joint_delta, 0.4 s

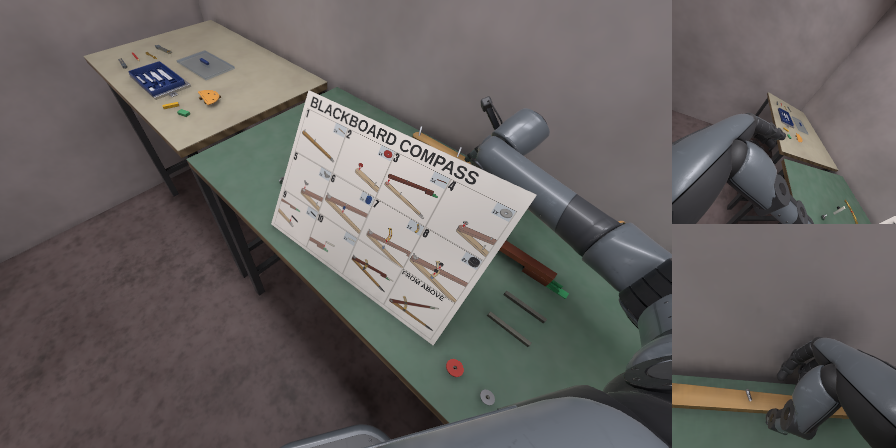R joints 21 57 -22 81 26 -58 107, 672 -516 50, 48 24 -85, 29 -95 -10, 24, tips 17 18 123, 26 74 125, 6 44 75, -13 40 67. L joints -24 40 42 125 -91 53 -128, 455 346 302, 53 -80 -30, -82 -57 7, 96, tips 17 13 122, 29 -106 123, 6 -107 125, -18 -107 121. Torso joints 618. Base. Head -13 51. Camera 124 -17 567, 61 -14 -78, -22 -98 0

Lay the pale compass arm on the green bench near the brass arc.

R504494496488494507499499t500501500i500500500m500500500r500500499 L501500500500500500500500 B500500500
